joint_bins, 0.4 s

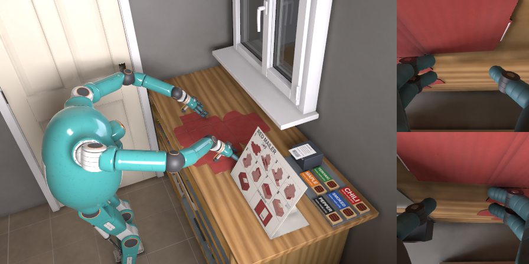R joints 82 39 -86 64 49 -41 -31, 717 -158 22, 67 5 -74, -12 99 -4, 64, tips 0 -42 141, 12 38 142, -12 41 143. L joints 78 55 -86 69 56 -33 -40, 703 306 22, 67 -2 -74, 8 100 5, 66, tips 0 42 141, 12 -41 142, -12 -41 142. Torso joints 477. Base. Camera 122 -1459 1389, 22 74 -64, 93 -35 -8

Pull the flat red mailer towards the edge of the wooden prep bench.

132 138 126 163 141 102 129 137 128 128 128 128 130 128 128 128 128 131 148 122 152 162 119 95 134 128 128 128 128 128 129 128 128 128 128 128 128 128
